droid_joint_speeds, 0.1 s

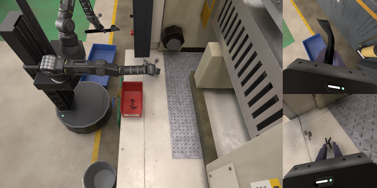R joints 5 96 61 14 135 -66 -75, 746 8 793, 17 61 -78, 96 -27 0, 24. L joints 56 20 -10 135 8 -22 147, 246 571 748, 21 42 -88, 69 -70 -16, 32. Torso joints 542. Camera 627 -937 1937, 1 53 -85, 100 0 1

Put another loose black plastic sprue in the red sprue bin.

[0.02, 0.00, 0.00, 0.03, 0.00, 0.00, 0.01, 1.00, 0.00, 0.00, 0.00, 0.00, 0.00, 0.00, 0.00, 1.00, 0.000]
